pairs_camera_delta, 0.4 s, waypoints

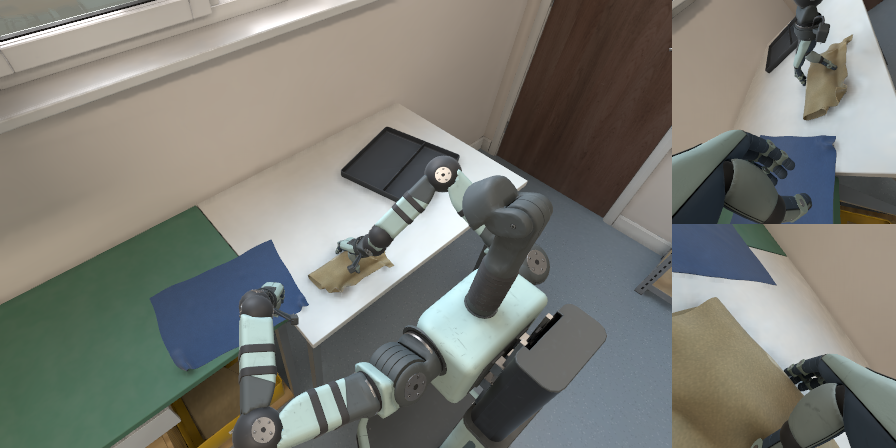R 39 119 1321, 0 65 76, -62 -59 51, 81, tips 13 -11 103, 18 89 104, 3 90 106, -11 90 102. L -155 222 1086, 0 65 76, -10 76 -65, 28, tips 13 -19 104, 18 -59 106, 3 -60 106, -11 -60 102. Base. Camera 1875, -1 -65 -76

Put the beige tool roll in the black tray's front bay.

R: position x=+0 y=+0 z=+0 grip=-16 thumb thumb_x=+0 thumb_y=+15 thumb_z=+1 index index_x=+0 index_y=-14 index_z=+1 middle middle_x=+0 middle_y=-10 middle_z=+0 ring ring_x=+0 ring_y=-10 ring_z=+0 | L: position x=+0 y=+0 z=+0 grip=-1 thumb thumb_x=+0 thumb_y=+0 thumb_z=+0 index index_x=+0 index_y=+0 index_z=+0 middle middle_x=+0 middle_y=+0 middle_z=+0 ring ring_x=+0 ring_y=-1 ring_z=+0 | base forward=+0 left=+0 turn_left=+0.0
